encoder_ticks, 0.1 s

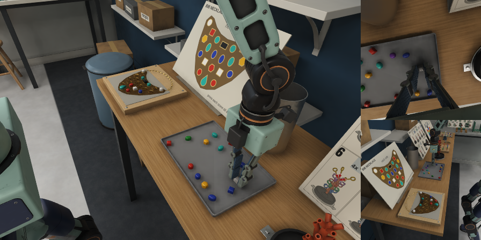R joints 10 45 -12 105 16 32 -33, 487 -166 28, 0 0 -100, -1 -100 0, 18. Torso joints 400. Base. Camera 163 -380 489, 44 64 -63, 83 -56 2
2164,2557,1907,3239,2234,2415,1678,18,400,0,0,2048

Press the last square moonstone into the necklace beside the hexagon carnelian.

2164,2557,1907,3239,2234,2415,1678,0,400,0,0,2048
